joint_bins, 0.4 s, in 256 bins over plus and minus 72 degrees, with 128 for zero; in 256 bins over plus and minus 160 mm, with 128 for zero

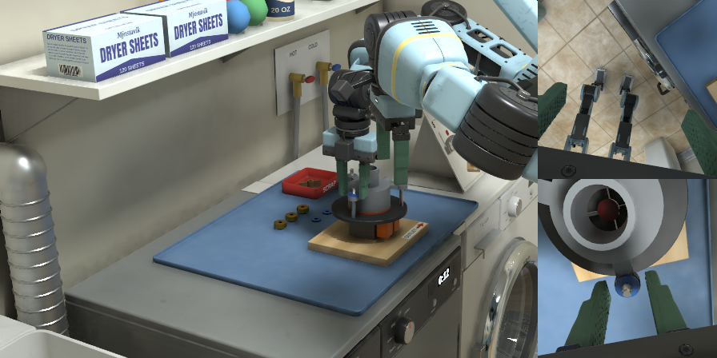R joints -21 121 46 117 -74 77 -4, 438 -328 142, 0 0 -100, -77 63 0, 34. L joints 141 9 -84 86 -65 100 -99, 432 -20 306, 0 0 -100, 0 -100 0, 110. Torso joints 417. Base. Camera 735 1301 794, -8 -93 -35, -99 10 -5

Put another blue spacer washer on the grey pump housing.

130 126 131 126 130 134 124 80 128 128 128 128 128 128 128 255 128 128 128 128
